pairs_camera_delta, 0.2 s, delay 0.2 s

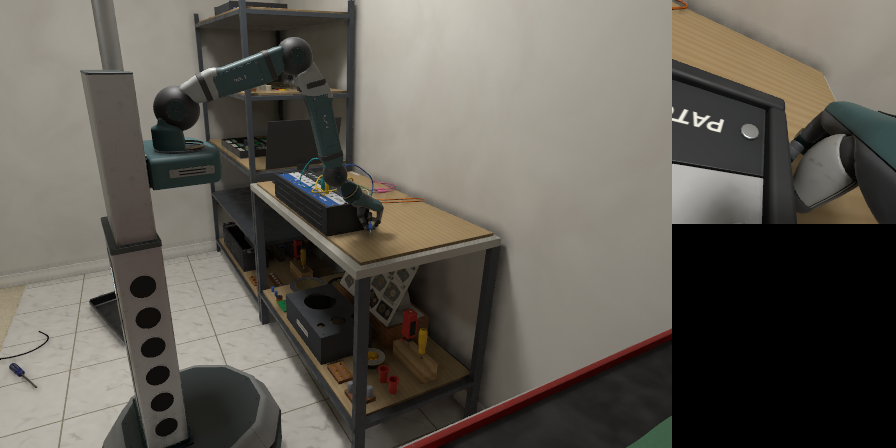R 116 9 1478, 3 84 54, 100 -5 3, 2, tips 15 34 123, 16 58 124, 6 44 63. Base. Camera 1339, 0 -94 -35

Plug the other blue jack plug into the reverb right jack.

position x=+2 y=-43 z=-41 rotation rx=-1.9 ry=+0.2 rz=+2.4 grip=-2 thumb thumb_x=+2 thumb_y=+13 thumb_z=-4 index index_x=+2 index_y=-12 index_z=-5 middle middle_x=+0 middle_y=+1 middle_z=-1 | base forward=+0 left=+0 turn_left=+0.0
